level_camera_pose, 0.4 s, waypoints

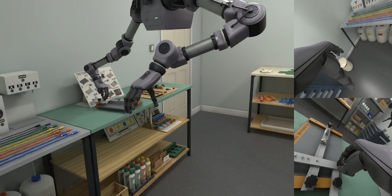R -341 449 1759, 1 100 -1, 70 -2 -72, 17, tips 15 29 124, 22 63 125, 5 60 125, -12 43 56, -28 40 51. L -30 263 865, 0 100 0, 91 0 41, 96, tips 15 12 123, 26 -105 124, 5 -106 125, -16 -106 122, -40 -102 103. Base. Camera 541, -1 26 97, 100 4 0
R415612690501600499570498428017t500500500i500500500m500500500r500500500l500500500 L493566466500600500591500541096t500500500i500500500m500500500r500500500l500500500 B500500500

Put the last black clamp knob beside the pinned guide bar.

R415615690501600499570499428002t502514496i499490497m500496498
